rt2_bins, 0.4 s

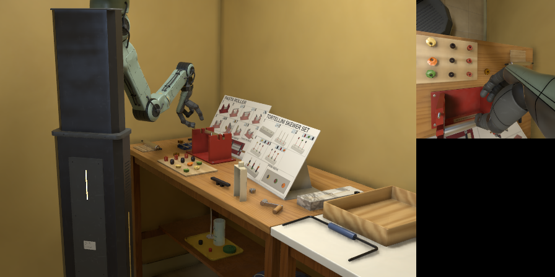R 628 -191 1033, 25 -60 -76, 7 79 -61, 37, tips 19 28 148, 30 84 150, 8 84 149, -13 49 80. Base. Camera -1750 -801 1523, 95 22 -23, 23 -97 1

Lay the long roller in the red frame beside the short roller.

0 139 167 119 156 111 45 172 128 128 128 128 128 128 128 128 128 128 128 128 128 128 128
